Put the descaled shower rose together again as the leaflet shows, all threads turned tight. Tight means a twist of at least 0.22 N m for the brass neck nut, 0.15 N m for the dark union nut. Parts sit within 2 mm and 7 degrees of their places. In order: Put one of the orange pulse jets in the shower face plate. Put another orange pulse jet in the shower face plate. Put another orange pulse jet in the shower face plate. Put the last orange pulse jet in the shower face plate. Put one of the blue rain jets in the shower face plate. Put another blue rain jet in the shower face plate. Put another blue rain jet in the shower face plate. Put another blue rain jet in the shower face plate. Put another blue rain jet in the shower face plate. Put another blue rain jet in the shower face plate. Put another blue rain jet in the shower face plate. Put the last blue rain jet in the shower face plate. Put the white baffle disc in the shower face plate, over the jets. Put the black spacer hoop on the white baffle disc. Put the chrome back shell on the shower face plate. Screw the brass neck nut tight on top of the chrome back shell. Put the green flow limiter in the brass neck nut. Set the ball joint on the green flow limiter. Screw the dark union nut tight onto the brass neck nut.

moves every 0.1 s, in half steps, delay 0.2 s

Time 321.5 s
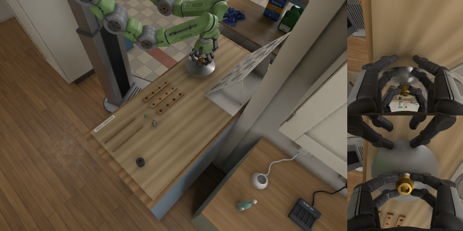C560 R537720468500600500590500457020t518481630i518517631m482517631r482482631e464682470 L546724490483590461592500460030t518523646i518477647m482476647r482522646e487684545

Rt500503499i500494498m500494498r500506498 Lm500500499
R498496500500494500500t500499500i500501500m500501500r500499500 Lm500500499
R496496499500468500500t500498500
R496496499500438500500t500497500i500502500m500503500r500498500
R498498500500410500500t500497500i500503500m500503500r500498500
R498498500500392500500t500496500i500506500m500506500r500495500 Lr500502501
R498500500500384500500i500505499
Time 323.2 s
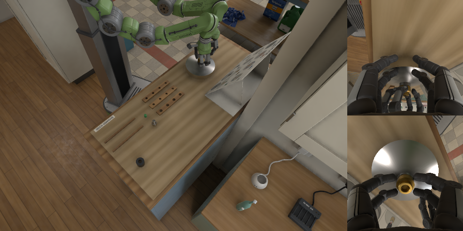C560 R537720468500600500468500595033t518475630i518524630m482524631r482476631e462677470 L546724490484590461592499460030t518523646i518477647m482477646r482523647e487685545

R496498499500382500500
R498498500500382500500
R498498498500382500500
R498500500500384500500
R498500500500384498500 Lr500501500
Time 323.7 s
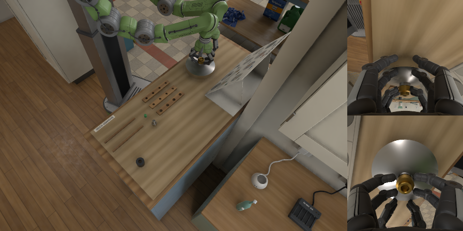C560 R537720468500600500401500517033t518475630i518524630m482524631r482476631e461674470 L546724490484590461592499460030t518523646i518477647m482477646r482523647e487685545

R498498500500382498500
R496498499500382500500
R498498500500382500500e500474500 Le502502498
R498500500500382500500
R498498498500382500500
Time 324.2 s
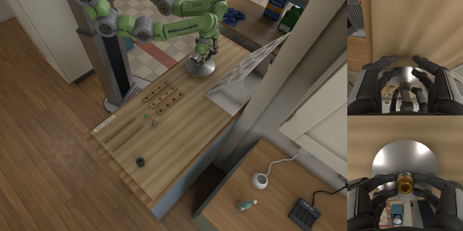C560 R537720468500600500438500421033t518475630i518524630m482524631r482476631e460670470 L546724490484590461592500460030t518523646i518477647m482477646r482524646e487685545

R498498500500384500500
R498498500500396500500
R496500499500412500500 Lr500500501
R496500497500446500500
hold
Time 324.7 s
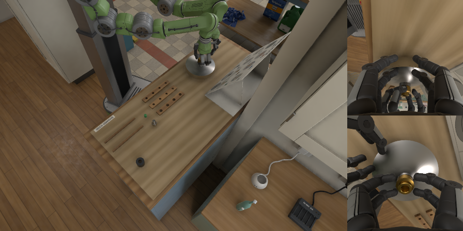C560 R537720468500600500536500407033t518475630i518524630m482524631r482476631e460664470 L546724490484590461592500460030t518523646i518477647m482477646r482523646e487685545

R498498500
hold
Rt500504500i500498500m500497499r500503499
R498500500t500506500i500495500m500494499r500506499
Rr500505500
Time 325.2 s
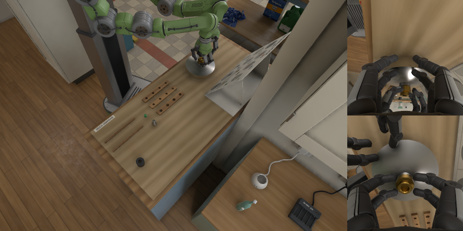C560 R537720468500600500557500418033t518476630i518524630m482524631r482476631e460663470 L546724490484590461592499460030t518523646i518477647m482477646r482523647e487685545

R498500500i500495500m500495500r500505500
R498500500500504500500t500497500i500495500m500495500r500505500
R498500500500532500500i500495500m500495500r500501500
R498500500500564498500t500501500i500497499m500497499r500503499
R498500500500594498500t500508497i500490495m500490494r500511494 Lr500500501
